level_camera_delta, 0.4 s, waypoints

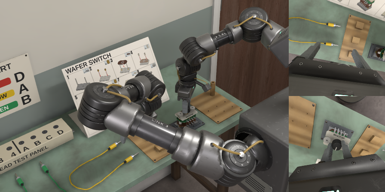R 114 1024 1275, -2 100 1, -34 0 -94, 28. L -88 990 1095, -25 91 32, 79 0 61, 100. Base. Camera 1120, -3 60 80, 100 6 0

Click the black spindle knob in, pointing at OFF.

R500513500500500500472 B500500500
